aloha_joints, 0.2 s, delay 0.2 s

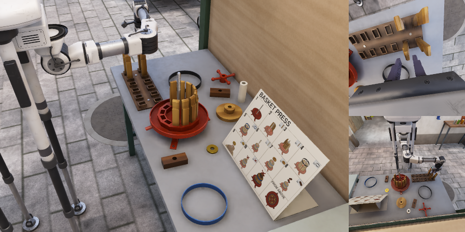R joints 3 89 -89 88 90 -91 -94, 666 370 935, -1 0 -100, 1 100 0, 30. Torso joints 678. Base. Camera 292 -1204 1798, 25 72 -64, 94 -34 -1
[0.056, 1.555, -1.553, 1.539, 1.562, -1.592, -1.648, 0.27, 0.678, 0.000, 0.000, 0.000]

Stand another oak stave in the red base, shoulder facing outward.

[0.057, 1.533, -1.569, 1.542, 1.539, -1.574, -1.665, 0.27, 0.684, 0.000, 0.000, 0.000]
